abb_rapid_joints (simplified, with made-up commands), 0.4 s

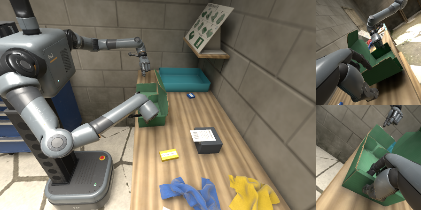R joints 31 39 -35 99 84 -67 -51, 537 -69 53, 2 16 -99, 3 99 16, 0, tips 15 37 123, 24 55 122, 6 46 61, -14 43 57. L joints 10 68 -5 97 124 -71 -67, 517 313 159, 10 -37 -92, -27 88 -39, 29, tips 17 -17 124, 27 -80 125, 6 -44 75, -13 -40 67. Torso joints 685. Base. Camera 532 -743 662, 8 80 -59, 100 -6 5
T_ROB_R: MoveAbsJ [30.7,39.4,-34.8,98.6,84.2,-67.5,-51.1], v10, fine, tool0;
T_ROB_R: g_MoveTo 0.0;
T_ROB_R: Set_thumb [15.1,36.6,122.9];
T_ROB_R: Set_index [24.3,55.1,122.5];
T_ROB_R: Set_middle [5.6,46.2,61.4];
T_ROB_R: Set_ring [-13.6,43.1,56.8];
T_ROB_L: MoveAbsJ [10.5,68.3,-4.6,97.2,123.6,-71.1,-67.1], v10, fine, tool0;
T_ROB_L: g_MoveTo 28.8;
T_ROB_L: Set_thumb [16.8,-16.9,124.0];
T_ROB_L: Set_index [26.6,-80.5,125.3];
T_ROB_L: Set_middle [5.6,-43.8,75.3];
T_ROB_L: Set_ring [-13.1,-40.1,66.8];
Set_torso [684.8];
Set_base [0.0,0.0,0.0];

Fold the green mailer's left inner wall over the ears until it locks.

T_ROB_R: MoveAbsJ [30.8,38.8,-35.2,96.9,84.6,-67.8,-51.8], v20, fine, tool0;
T_ROB_R: Set_thumb [21.8,70.2,105.9];
T_ROB_R: Set_index [22.3,31.0,108.5];
T_ROB_R: Set_middle [5.6,45.2,63.2];
T_ROB_R: Set_ring [-13.5,43.2,56.8];
T_ROB_L: MoveAbsJ [12.4,64.4,-6.0,93.4,124.4,-73.9,-71.2], v50, fine, tool0;
T_ROB_L: g_MoveTo 16.3;
T_ROB_L: Set_thumb [16.9,-20.7,123.7];
T_ROB_L: Set_index [26.1,-71.1,125.0];
T_ROB_L: Set_middle [5.6,-43.8,74.3];
T_ROB_L: Set_ring [-13.1,-41.1,66.8];
